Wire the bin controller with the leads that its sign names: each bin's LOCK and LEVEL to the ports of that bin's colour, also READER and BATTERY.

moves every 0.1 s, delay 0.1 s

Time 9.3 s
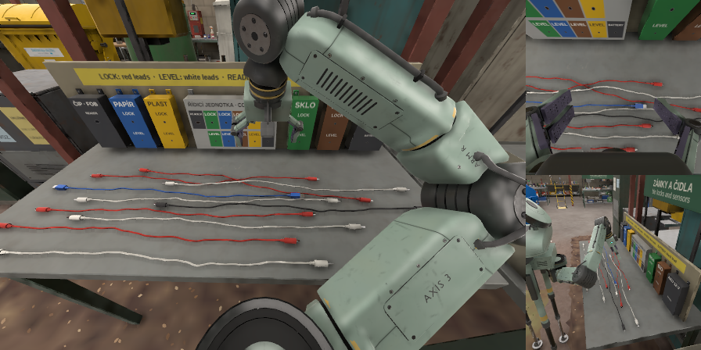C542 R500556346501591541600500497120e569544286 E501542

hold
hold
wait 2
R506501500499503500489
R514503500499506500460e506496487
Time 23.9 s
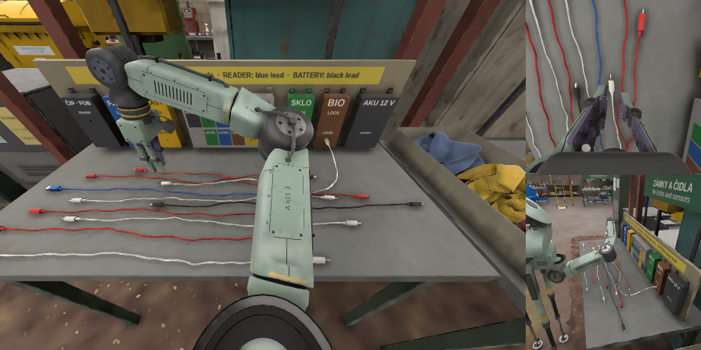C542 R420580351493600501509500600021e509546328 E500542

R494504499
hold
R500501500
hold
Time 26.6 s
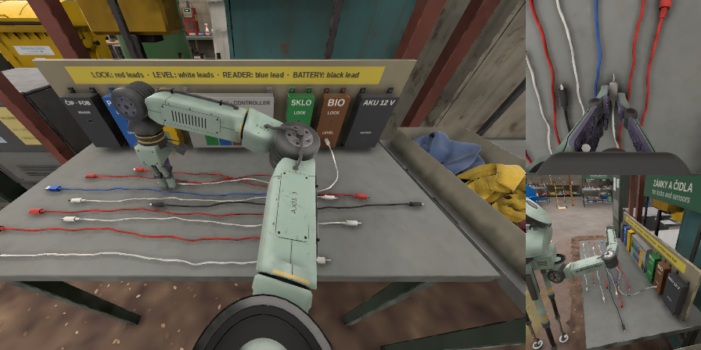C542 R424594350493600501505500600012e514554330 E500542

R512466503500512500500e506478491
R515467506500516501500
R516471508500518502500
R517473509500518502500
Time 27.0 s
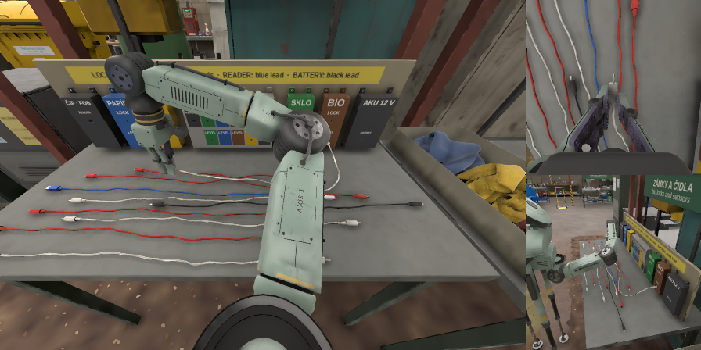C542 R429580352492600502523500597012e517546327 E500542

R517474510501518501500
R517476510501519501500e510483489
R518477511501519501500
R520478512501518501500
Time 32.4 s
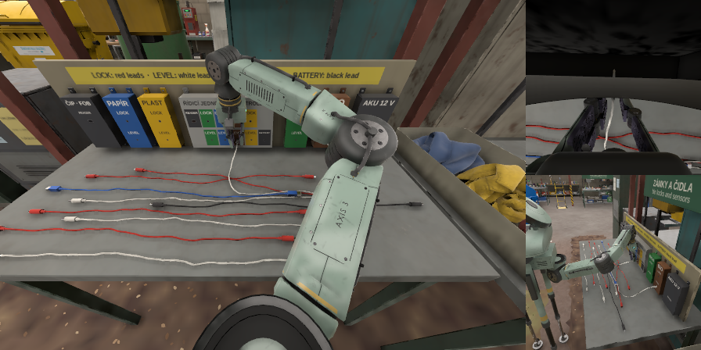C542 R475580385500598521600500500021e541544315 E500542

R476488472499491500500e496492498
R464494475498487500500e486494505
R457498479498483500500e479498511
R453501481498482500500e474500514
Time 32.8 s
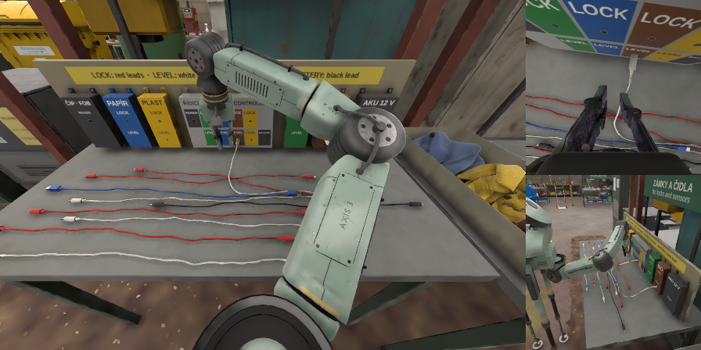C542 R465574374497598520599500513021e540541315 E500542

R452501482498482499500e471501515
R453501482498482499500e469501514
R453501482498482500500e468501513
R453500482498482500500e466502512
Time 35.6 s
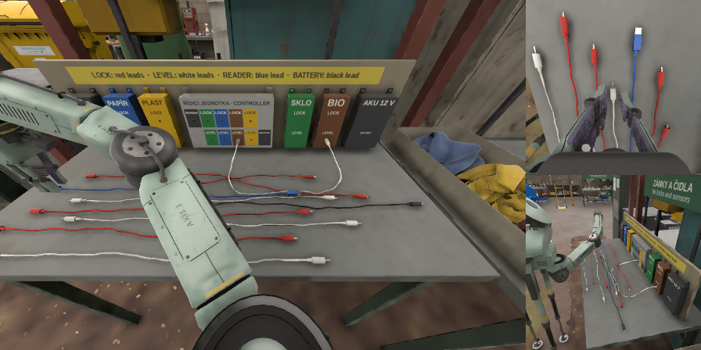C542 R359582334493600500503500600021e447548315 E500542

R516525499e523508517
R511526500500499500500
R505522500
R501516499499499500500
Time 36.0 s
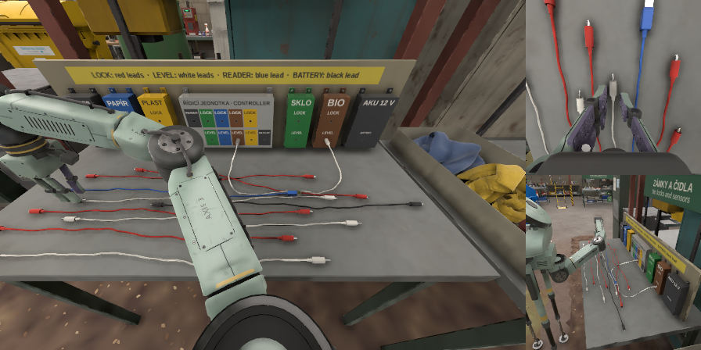C542 R365592334493600501501499600021e457552322 E500542

R500508500
R500503501
hold
hold
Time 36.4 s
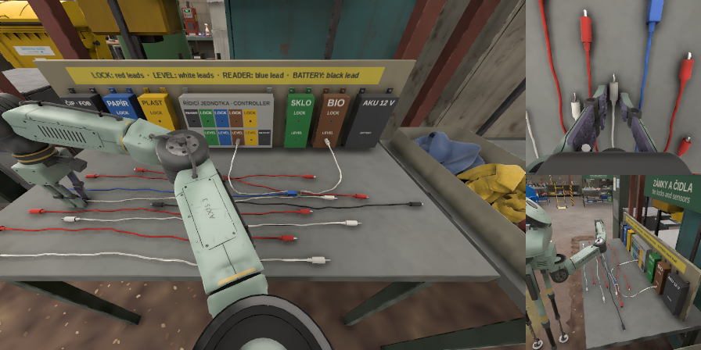C542 R365597334493600500500500600021e457555323 E500542

R500501500500500500479
hold
hold
R500501501
hold
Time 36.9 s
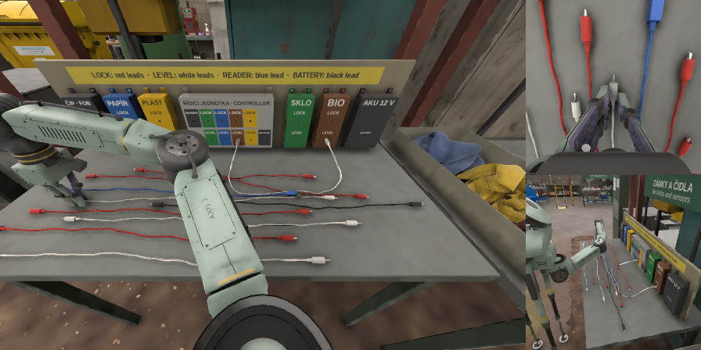C542 R365597334493600500500500600012e457555323 E500542

hold
hold
hold
R501496501
R502489501501501500500
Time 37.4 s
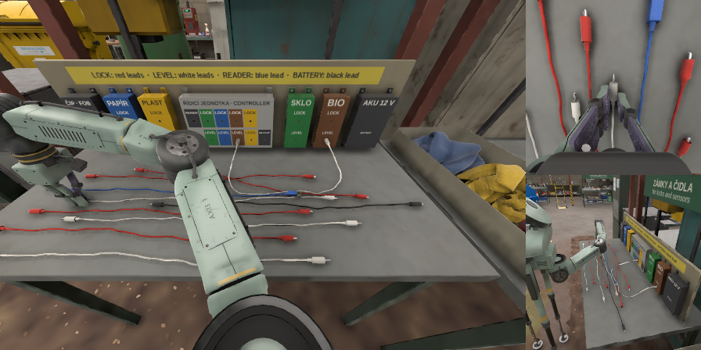C542 R366597334493600500500500600012e458555323 E500542

R506478500500504500500
R510468501500508500500
R515461505500512501500e511478497
R520458508500515501500e515475497
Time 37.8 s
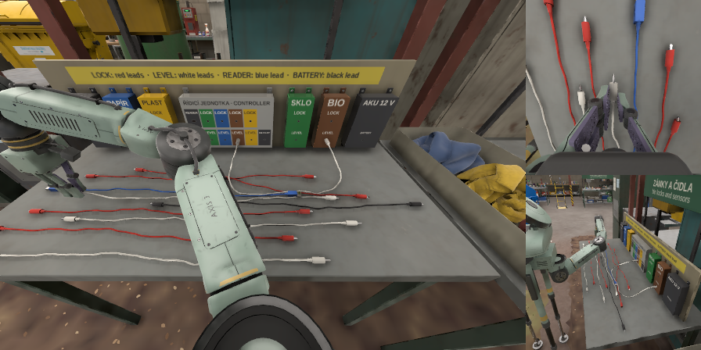C542 R369586335492600501509500600012e459551323 E500542

R524459512500517501500e518478498
R526461514500518501500e519480499
R527461515500518501500e519480498
R527462514500517501500e517480496
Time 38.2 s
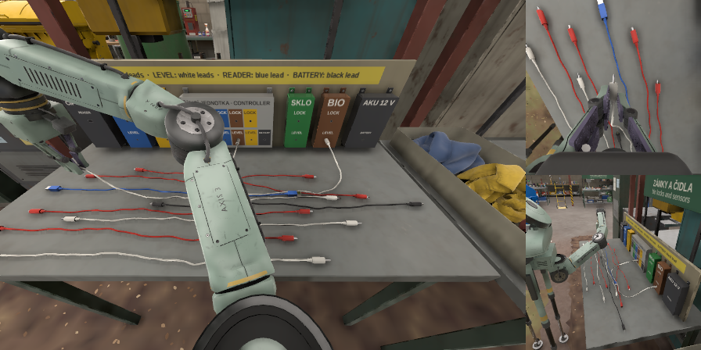C542 R380568340491599503534500594012e467541322 E500542

R528464515501517501500e518481495
R530467517501517501500e519483496
R533472519501517501500e522485497
R537478521501518501500e527488499
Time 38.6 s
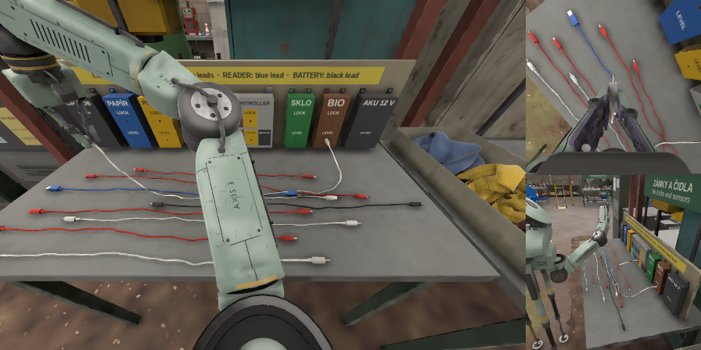C542 R393552347490599507558500582012e475533320 E500542

R539486522501518501500e530492501
R541492523501517501500e533495502
R542499523501517501500e535498502
R543505524501518501500e536500503
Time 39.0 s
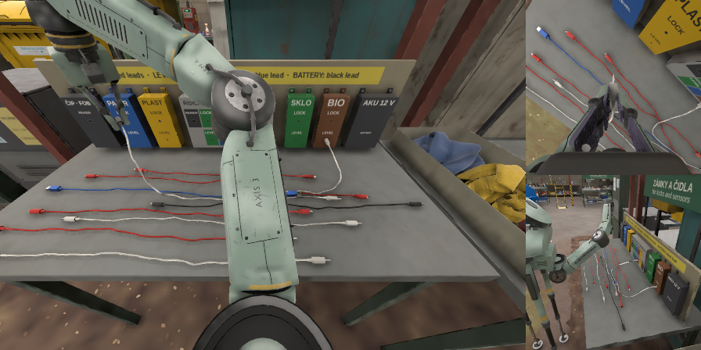C542 R410546356490599512577500563012e489529320 E500542

R541511523501518500500e536503502
R539517522501517500500e535505502
R537524521501517500500e534510503
R534528519501517501500e531520507
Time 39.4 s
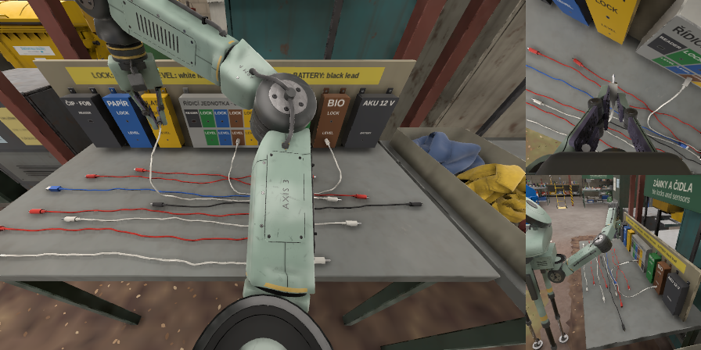C542 R428553366493598516592500540012e505530321 E500542

R533532518501518501500e530523507
R531534518501518500500
R528534517502517500500
R526534516502515500500
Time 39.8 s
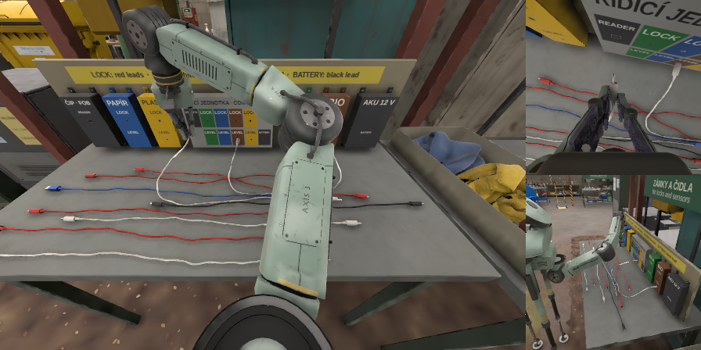C542 R443566374497598519599501514011e518538323 E500542

R520533515501511500500
R511531514500506500500e510512502
R505526512500503500500
R502519511
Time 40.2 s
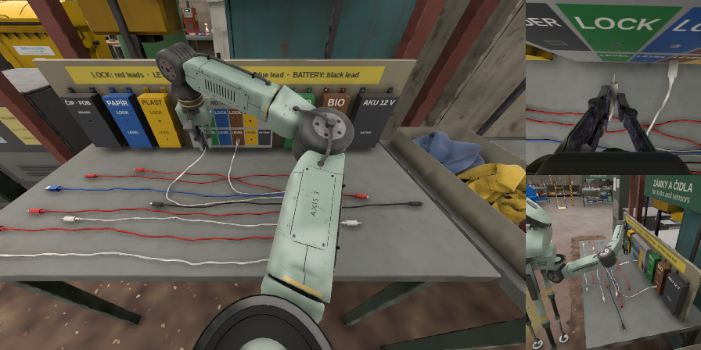C542 R450581380500598521600501500011e526544323 E500542

R500510509
R499504507
R500501505
hold
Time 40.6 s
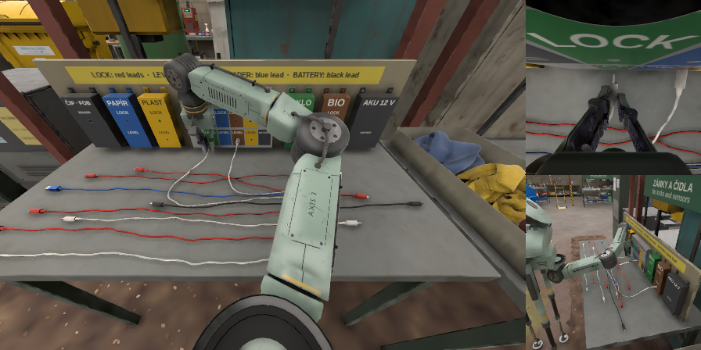C542 R450585384499598521600501499011e525547325 E500542

hold
R500499500
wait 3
R499500501
R499499501
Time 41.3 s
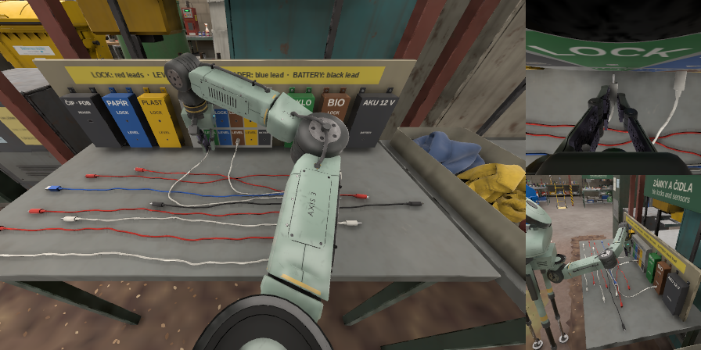C542 R451585384499598521600501499011e525547325 E500542

R499499501
R500500502
R500500504
R500500506
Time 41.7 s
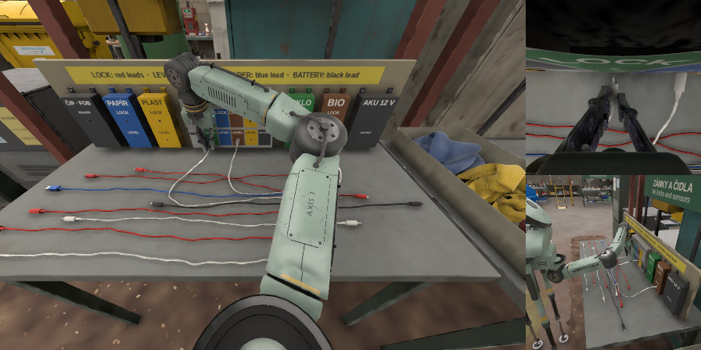C542 R450585385499598521600501499011e524547325 E500542

R500497505
R500494503
R500494503
R500497504
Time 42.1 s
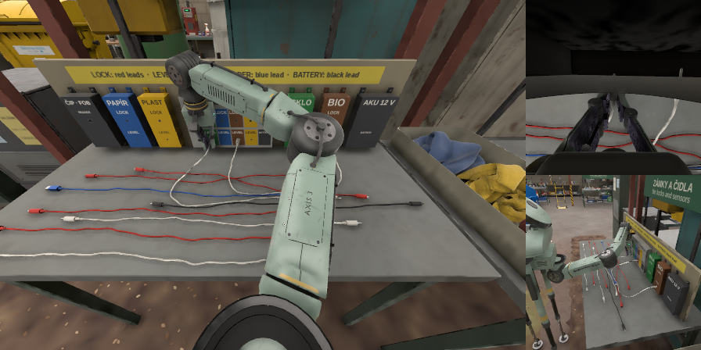C542 R450584386499598520600501500012e523548326 E500542

R500499507
R500499511
R500499511
R500500510
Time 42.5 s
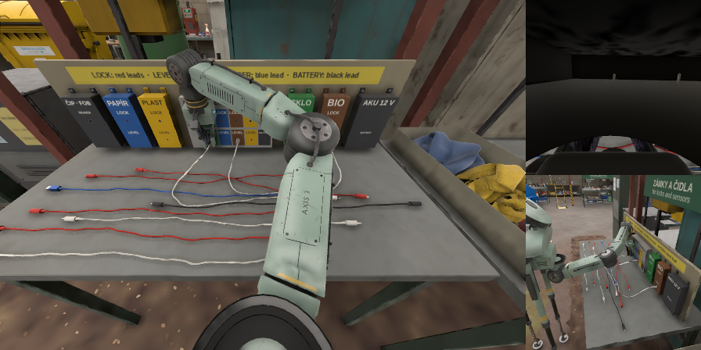C542 R450583389500598519600501499012e521548326 E500542

R500500509
hold
hold
hold
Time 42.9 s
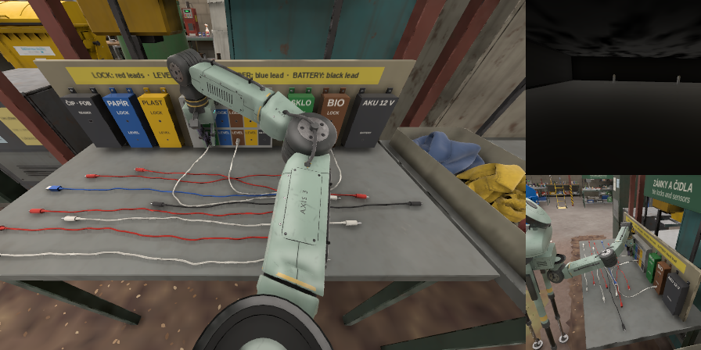C542 R450583390500598518600500500012e520548327 E500542

R500500503e503495498
R500500500503500500510
R500500499502500500509
R500500499
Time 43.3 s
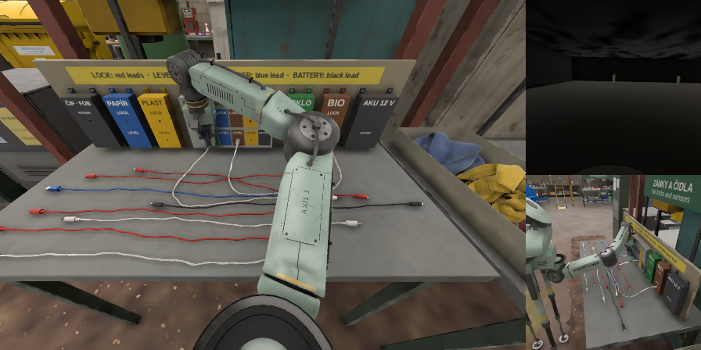C542 R450584389500598520600500500014e521547326 E500542

hold
R500500499
R500496498
R500492495500500499500
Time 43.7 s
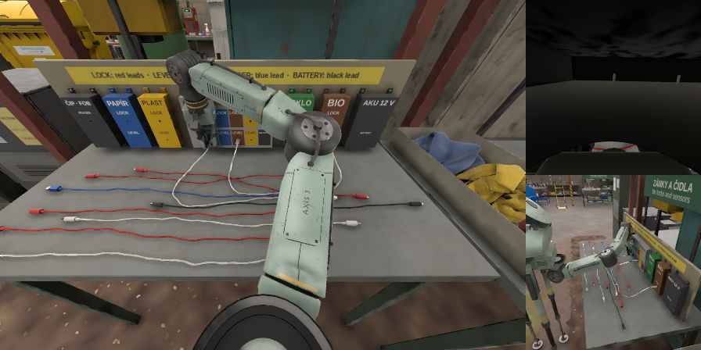C542 R450584389500598521600500500021e522547326 E500542

R501486486500501499500
R503482477500502500500
R511483472500505500500
R519488472499509500500e521488486
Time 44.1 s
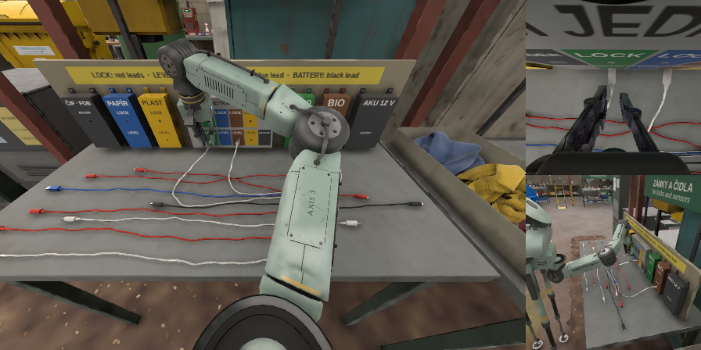C542 R451577381501598521600500497021e524544324 E500542

R529494477498514500500e526490484
R535498482498516500500e528495485
R538501484498518500500e528497484
R539501484498519500500e528497482
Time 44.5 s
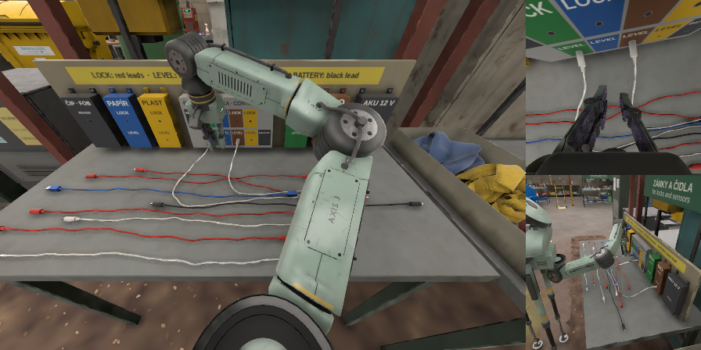C542 R464575372505598519597500476021e535540317 E500542

R538500484498518501500e527497481
R538500484498518501500e526497480
R537500484498518500500e525498479
R538500485498518500500e524498478
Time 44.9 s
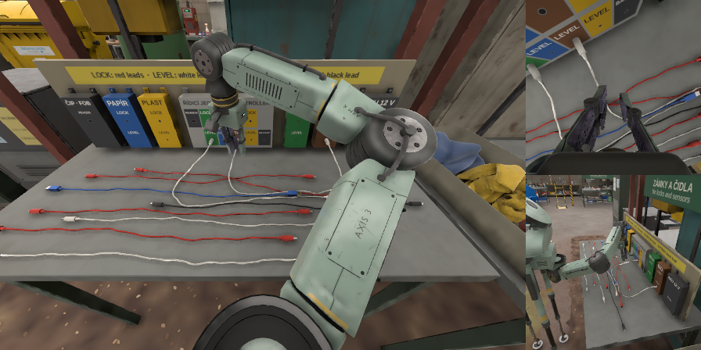C542 R481575364508598515587500450021e547539308 E500542

R538500485498518501500e524499477
R538500484498518501500e524500475
R538501484498518501500e522500475
R538501485499518501500e521500474
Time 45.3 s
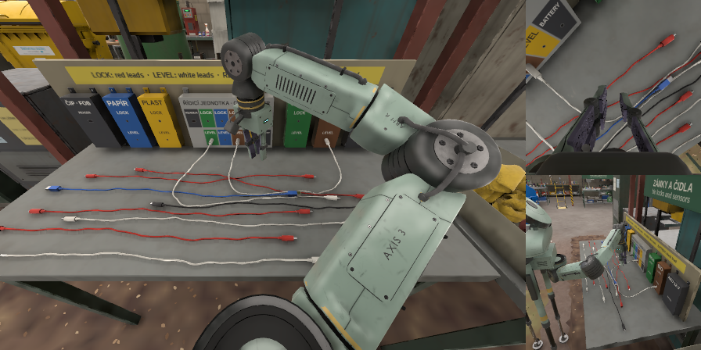C542 R497575357510599511570500429021e558539298 E500542

R538502484499518501500e521501472
R537503484499518501500e519502472
R538503484498518501500e518503472
R537502484498518501500e516503472
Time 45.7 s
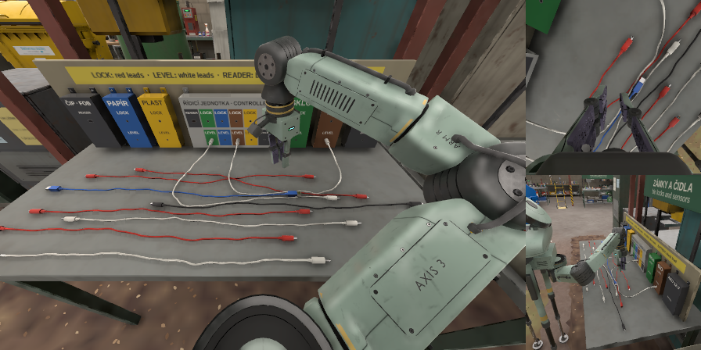C542 R514576350511599507548501412021e567540285 E500542

R538503484499518501500e515503470
R538503485500518501500e514503469
R538503485499518501500
R537503484499518501500
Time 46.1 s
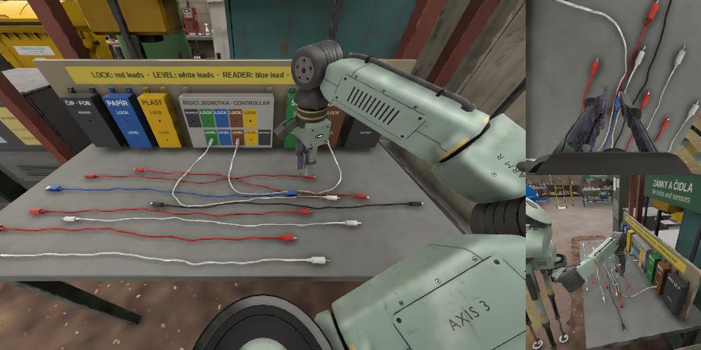C542 R530577342510599503522501402021e574541271 E500542

R537503484500518501500
R536503485500517501500
R530505488500514501500e506504477
R522506491500511501500e504502482
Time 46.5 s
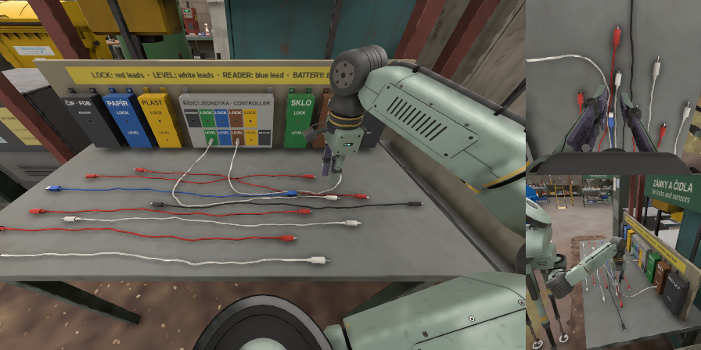C542 R546579335508600500496501400021e578544259 E500542

R512506495
R504504498499502500500
R501503500
R500501501500500499500
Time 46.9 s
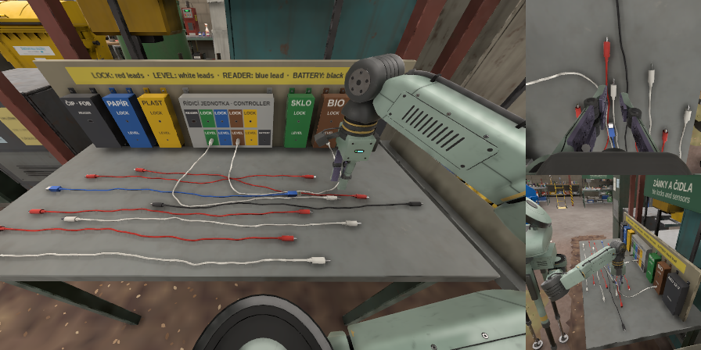C542 R551581333507600499488500401021e580545254 E500542

hold
hold
R496506500500500502500
R492514500500500504497
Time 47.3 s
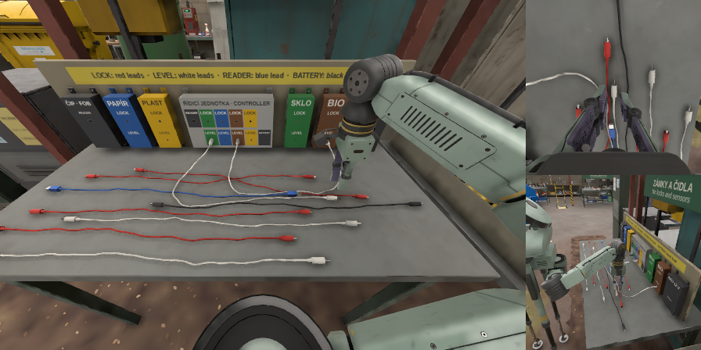C542 R551581334507600499488500401021e580545254 E500542

R490521501500500505500
R490525501501501505500
R493524501
R498519500500500501500e503509498
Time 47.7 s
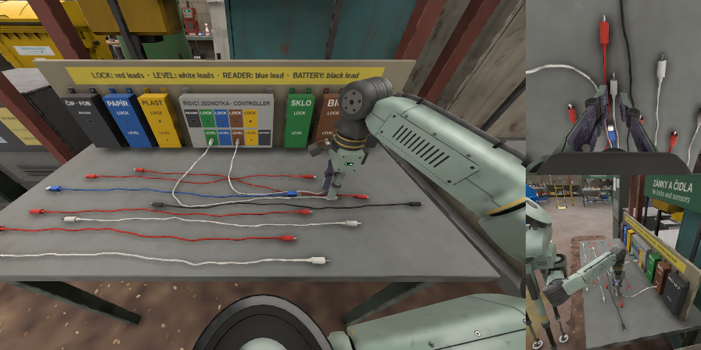C542 R546591334500600500487500401018e582551254 E500542

R499513498500498501500e501504497
R500507497500496501500e502505496
R500502495500494500500e502504496
R500500494500492499500
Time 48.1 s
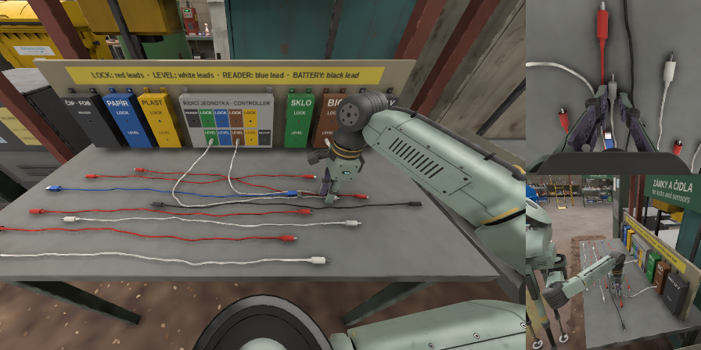C542 R546596333499600500491500400018e583554253 E500542

R499501495500493498500
R499502498500496497500
R499502500500499496500
R499502500500500495500
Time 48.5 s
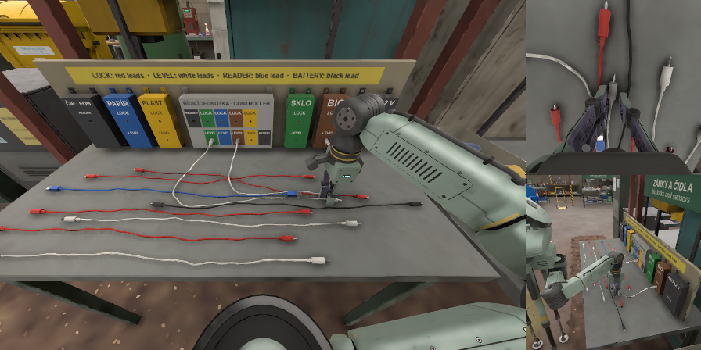C542 R546596331503600500499500400018e583555252 E500542

hold
R500501500
R500501500500500500482
hold
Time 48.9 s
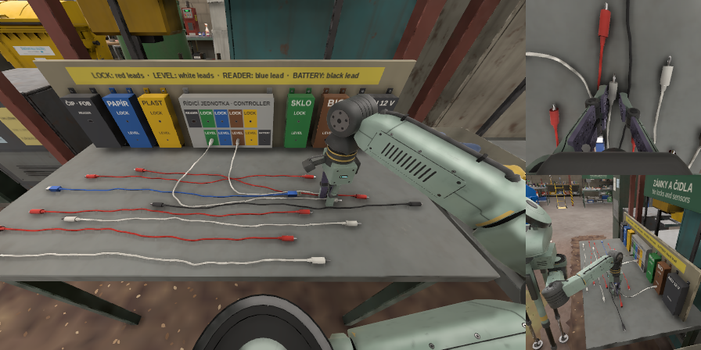C542 R545597332507600500499500400018e583553253 E500542

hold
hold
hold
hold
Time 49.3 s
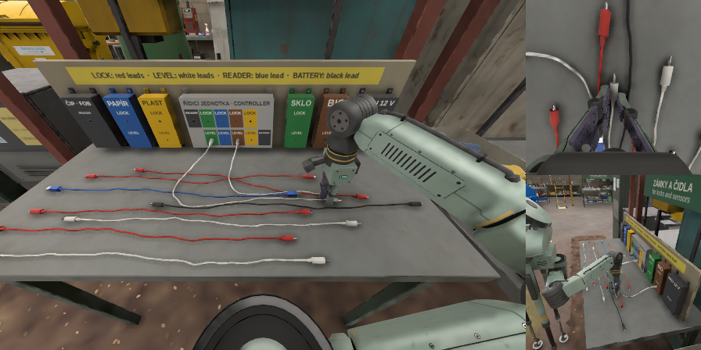C542 R545597332507600500499500400012e583553253 E500542

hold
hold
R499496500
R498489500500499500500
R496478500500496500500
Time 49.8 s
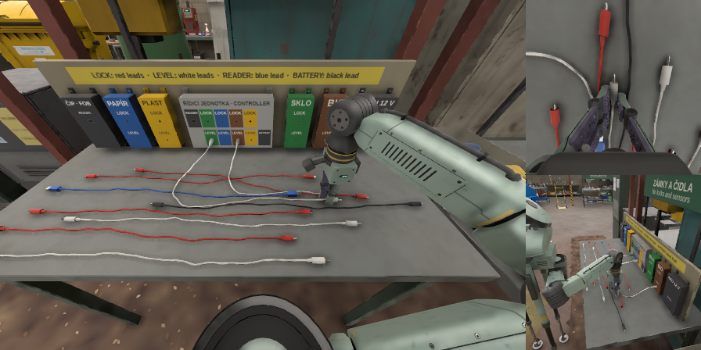C542 R545596331507600500499500400011e583553253 E500542

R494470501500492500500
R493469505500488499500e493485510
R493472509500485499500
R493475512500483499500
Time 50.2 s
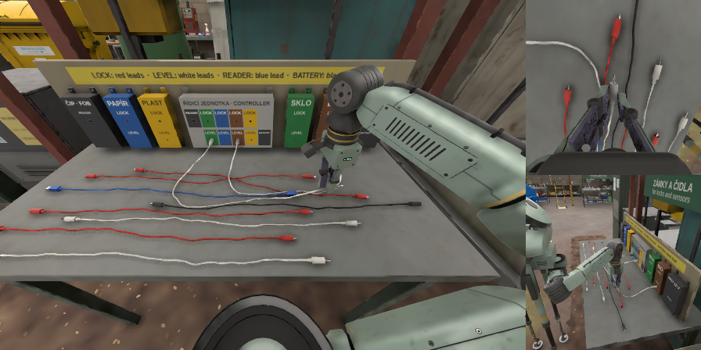C542 R543583333507600501514500401013e581548256 E500542

R495479514500482498500
R496480515501482498500
R495481515501482498500
R495482515501483498500
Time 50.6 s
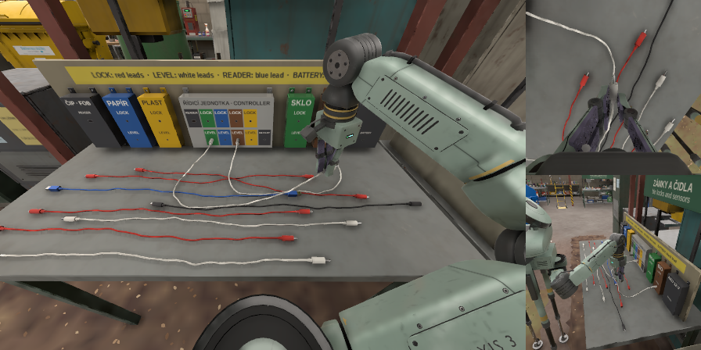C542 R540573339509600504540500408012e578545263 E500542

R495482516501483498500e493493514
R495483516501482499500e491487509
R495485518501482499500e490484507
R494489520502482499500e491490511
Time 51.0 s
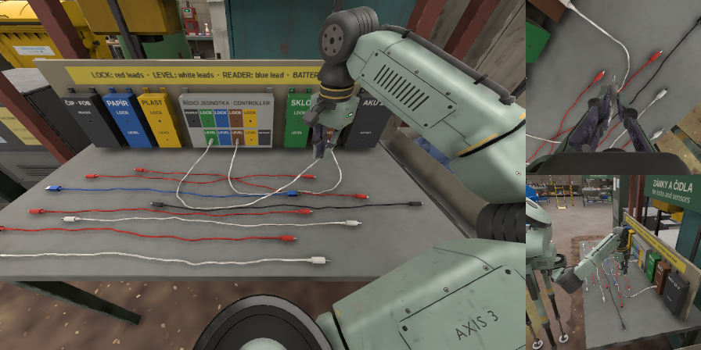C542 R538565346509599507563500423012e575542270 E500542

R494493521502483499500
R493497523502483498500
R492500523502482499500
R493502523502482499500
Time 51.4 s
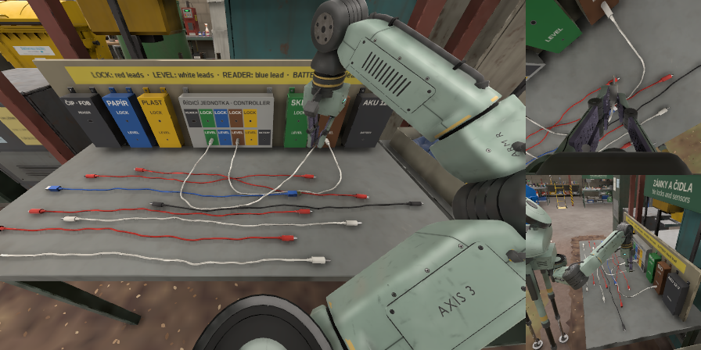C542 R535563356508599512582500442012e572540276 E500542

R494503522502483499500
R493507521502483499500e496506514
R493511520502483499500e498508511
R494514519502482500500e500512510
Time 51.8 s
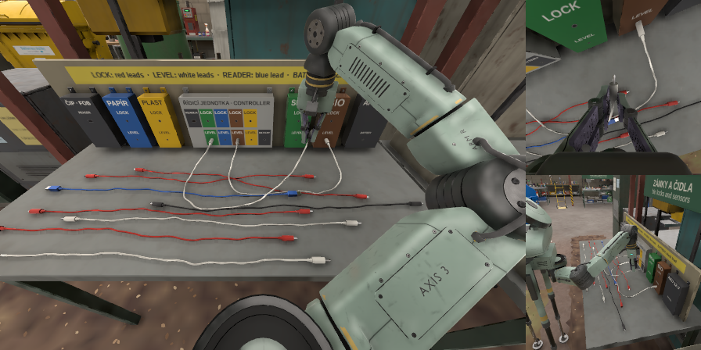C542 R533565366506598516594500466012e570543284 E500542

R495516517502482500500
R495518516502483500500
R495519516502485500500
R496523515501489500500
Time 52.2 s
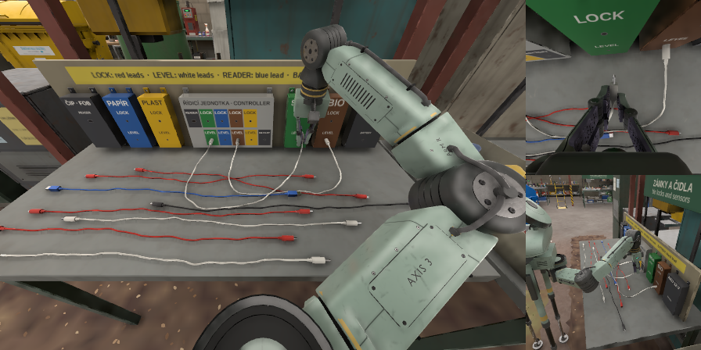C542 R530573373501598520600501492012e570549289 E500542

R498525514501493500500
R499522512
R500518511e499507505
R500510510
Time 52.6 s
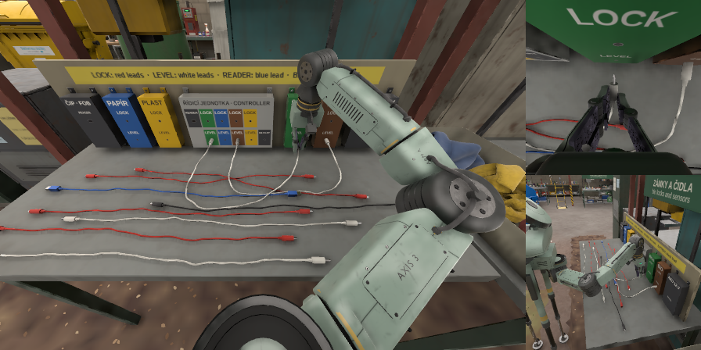C542 R530583379499598521600501501012e570556292 E500542

R500504507
R500501504
R500500502
hold
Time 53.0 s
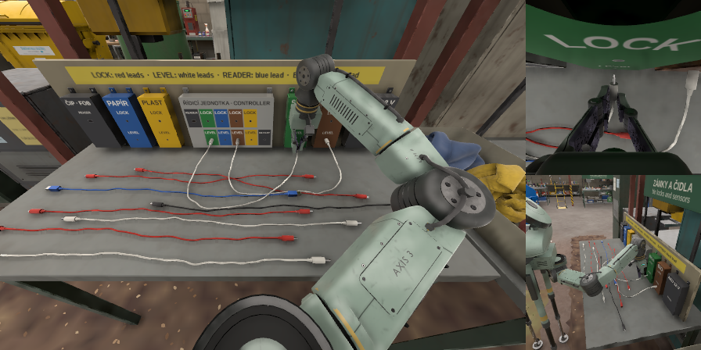C542 R530585382499598521600501501012e569557294 E500542

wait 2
R501500500
R502501501
hold
R501500502
